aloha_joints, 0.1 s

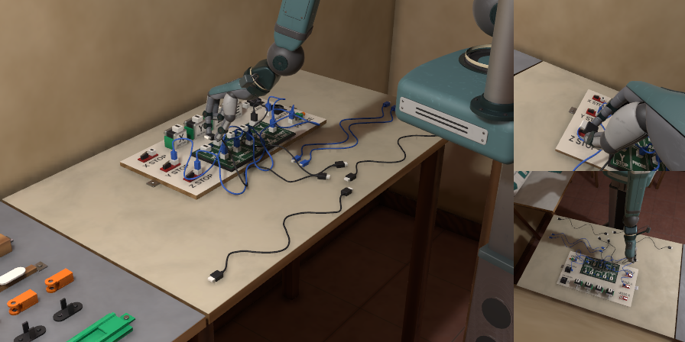R joints -30 50 116 -31 33, 528 305 145, 2 39 -92, 100 8 5, 5, tips 15 31 125, 16 59 125, 7 44 65. Torso joints 836. Base. Camera -654 1175 867, 67 -56 -49, -65 -76 -1
[-0.523, 0.870, 2.024, -0.539, 0.570, 0.05, 0.015, 0.031, 0.125, 0.016, 0.059, 0.125, 0.007, 0.044, 0.065, 0.836, 0.000, 0.000, 0.000]

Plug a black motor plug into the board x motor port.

[-0.440, 0.898, 1.983, -0.564, 0.652, 0.00, 0.016, 0.038, 0.123, 0.017, 0.053, 0.123, 0.006, 0.044, 0.066, 0.836, 0.000, 0.000, -0.001]
